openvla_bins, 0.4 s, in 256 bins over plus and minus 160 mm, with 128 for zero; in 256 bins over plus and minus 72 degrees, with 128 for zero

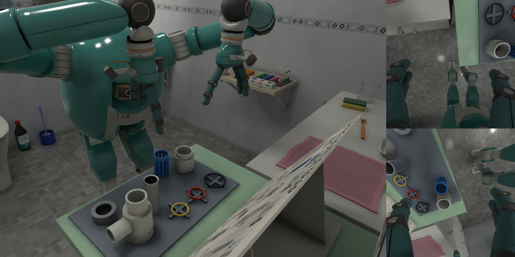R -111 -37 634, 0 84 55, -48 -48 73, 126, tips 0 -75 146, 12 74 147, -12 74 147. L 97 -98 758, -4 88 47, -79 26 -55, 126, tips 0 75 145, 12 -74 147, -12 -74 147. Camera 1254, 4 -88 -47

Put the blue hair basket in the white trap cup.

132 131 132 122 120 127 255 128 128 128 128 128 128 128 128 128 128 128 128 128 128 128 255 128 128 128 128 128 128 128 128 128
